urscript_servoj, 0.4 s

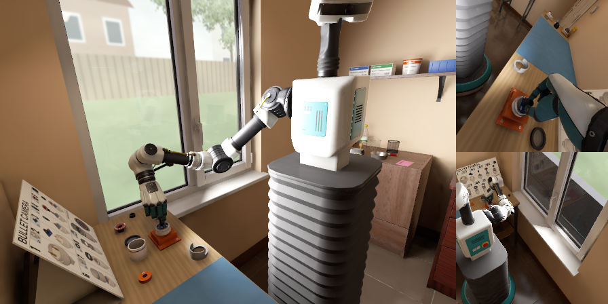R joints 30 33 81 69 -106 -76, 473 -350 84, 0 0 -100, 12 99 0, 3, tips 15 33 124, 16 59 125, 6 44 73, -10 40 64, -21 39 58. Torso joints 389. Base. Camera 742 326 520, -64 -72 -28, -74 68 -5
servoj([0.5247, 0.5697, 1.4059, 1.2027, -1.8489, -1.3285])
rq_move(247)
set_thumb([0.015, 0.033, 0.124])
set_index([0.016, 0.059, 0.125])
set_middle([0.006, 0.044, 0.073])
set_ring([-0.010, 0.040, 0.064])
set_little([-0.021, 0.039, 0.058])
set_torso([0.389])
set_base([0.000, 0.000, 0.0000])

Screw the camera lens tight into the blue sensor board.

servoj([0.2725, 0.6711, 1.7106, 1.1200, -1.4478, -0.7023])
rq_move(255)
set_thumb([0.017, 0.047, 0.120])
set_index([0.019, 0.044, 0.120])
set_middle([0.006, 0.044, 0.069])
set_ring([-0.010, 0.040, 0.060])
set_little([-0.020, 0.040, 0.055])
set_base([0.000, 0.000, 0.0001])
